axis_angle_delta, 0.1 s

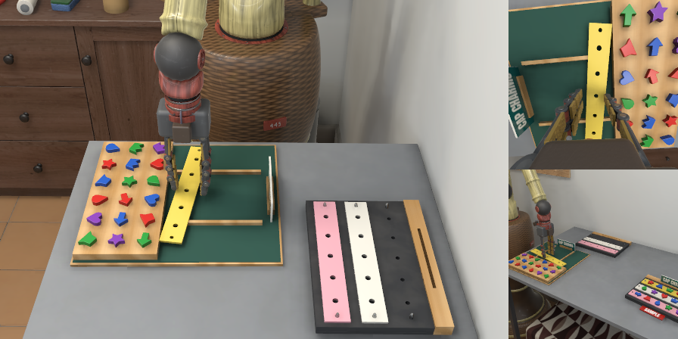R 451 -287 45, -1 0 -100, -38 -92 0, 46. Base. Camera 1393 -511 871, -72 28 -64, 35 94 1

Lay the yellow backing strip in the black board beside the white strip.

position: -0.2 -0.6 0.1; rotation: 0.98 -0.11 0.16 0.1
base: 0.0 0.0 0.0
